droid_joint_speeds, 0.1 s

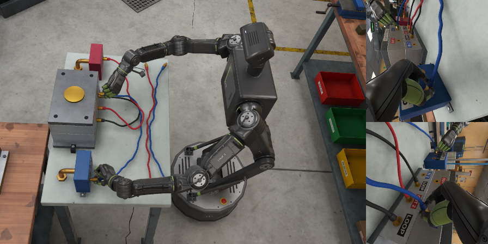R joints 59 24 -51 75 66 -50 -72, 668 -70 129, 70 0 -71, 0 100 0, 3, tips 17 34 124, 16 59 125, 6 45 63, -10 43 55, -22 42 51. L joints 56 39 -39 45 102 -60 -126, 676 350 63, 70 0 -72, 1 100 0, 3, tips 17 -34 123, 16 -59 124, 7 -45 63, -10 -43 56, -22 -42 51. Torso joints 461. Base. Camera 551 1049 1620, -15 -54 -83, -99 5 14

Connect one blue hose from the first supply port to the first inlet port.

[0.03, -0.04, 0.01, -0.12, 0.05, 0.01, -0.10, 1.00, 0.000, 0.000, 0.000, 0.000, 0.000, 0.000, 0.000, 0.000, 0.000, 0.000, 0.000, 0.000, 0.000, 0.000, 0.000, 0.01, -0.01, 0.00, -0.02, 0.00, 0.00, -0.01, 1.00, 0.000, 0.000, 0.000, 0.000, 0.000, 0.000, 0.000, 0.000, 0.000, 0.000, 0.000, 0.000, 0.000, 0.000, 0.000, 0.000, 0.000, 0.000, 0.00]
